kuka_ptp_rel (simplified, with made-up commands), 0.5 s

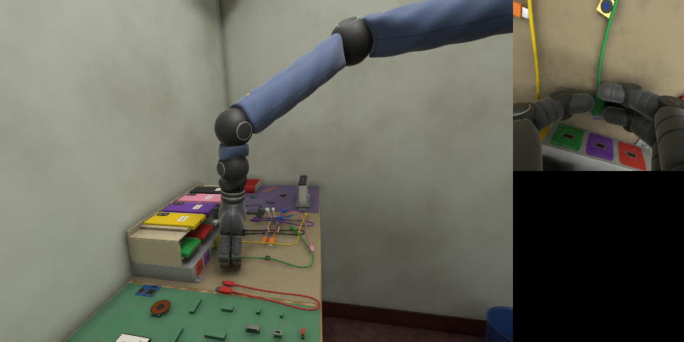R joints 91 10 -121 76 -58 1 38, 877 4 809, 12 -2 -99, -50 86 -8, 6, tips 0 -17 159, 15 9 160, -15 16 160. Torso joints 782. Base. Camera 495 499 1200, 49 -84 -23, -87 -49 -5

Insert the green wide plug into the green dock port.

PTP_REL {A1 1.55, A2 0.63, A3 1.04, A4 1.49, A5 -1.50, A6 0.49, A7 0.49}
GRIP(0.0)
SET_thumb({thumb_x 0.0, thumb_y 2.4, thumb_z -1.7})
SET_index({index_x 0.0, index_y -1.5, index_z -1.3})
